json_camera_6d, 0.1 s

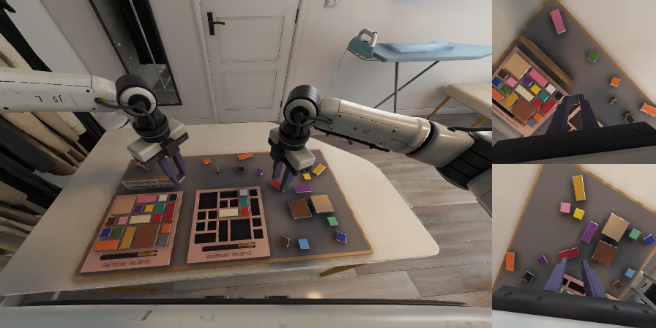R 107 54 516, 0 64 76, 40 70 -59, 36. L -210 36 510, -1 64 77, 55 -64 54, 24. Base. Head 0 50. Camera 1303, 0 -64 -77
{"right": {"position": [0.107, 0.054, 0.516], "rotation": [0.917, -0.303, 0.261, 0.400, 0.702, -0.589], "gripper": 0.036}, "left": {"position": [-0.210, 0.036, 0.510], "rotation": [-0.837, -0.425, 0.344, 0.547, -0.640, 0.540], "gripper": 0.024}, "base": [0.000, 0.000, 0.000], "head": [0.001, 0.871]}

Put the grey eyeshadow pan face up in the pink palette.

{"right": {"position": [0.164, 0.033, 0.536], "rotation": [0.863, -0.384, 0.328, 0.505, 0.661, -0.554], "gripper": 0.036}, "left": {"position": [-0.157, 0.066, 0.493], "rotation": [-0.711, -0.536, 0.455, 0.703, -0.543, 0.458], "gripper": 0.017}, "base": [0.000, 0.000, 0.000], "head": [0.000, 0.871]}
